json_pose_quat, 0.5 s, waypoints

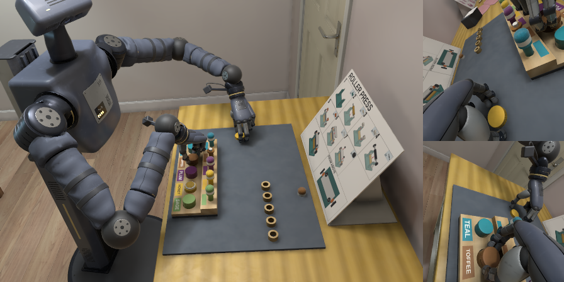R 382 18 56, -1 -1 -100, 41 91 -1, 31, tips 14 24 124, 24 69 125, 6 70 125, -10 43 56, -22 42 51. L 524 194 23, 0 -1 -100, -44 90 0, 47, tips 14 -15 124, 24 -77 125, 6 -78 125, -10 -40 66, -22 -39 59. Base. Camera 679 -893 848, -19 77 -61, 98 17 -9
{"right": {"position": [0.382, 0.018, 0.056], "rotation": [0.006, -0.210, -0.978, 0.006], "gripper": 0.031, "thumb": [0.014, 0.024, 0.124], "index": [0.024, 0.069, 0.125], "middle": [0.006, 0.070, 0.125], "ring": [-0.010, 0.043, 0.056], "little": [-0.022, 0.042, 0.051]}, "left": {"position": [0.524, 0.194, 0.023], "rotation": [0.001, 0.226, -0.974, 0.002], "gripper": 0.047, "thumb": [0.014, -0.015, 0.124], "index": [0.024, -0.077, 0.125], "middle": [0.006, -0.078, 0.125], "ring": [-0.010, -0.040, 0.066], "little": [-0.022, -0.039, 0.059]}, "base": [0.000, 0.000, 0.000]}

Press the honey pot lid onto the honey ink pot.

{"right": {"position": [0.382, 0.017, 0.042], "rotation": [0.007, -0.210, -0.978, 0.007], "gripper": 0.016, "thumb": [0.018, 0.058, 0.111], "index": [0.022, 0.053, 0.120], "middle": [0.005, 0.054, 0.119], "ring": [-0.010, 0.042, 0.057], "little": [-0.021, 0.041, 0.052]}, "left": {"position": [0.525, 0.194, 0.022], "gripper": 0.032, "thumb": [0.015, -0.023, 0.125], "index": [0.024, -0.069, 0.125], "middle": [0.006, -0.070, 0.125], "little": [-0.022, -0.039, 0.060]}}
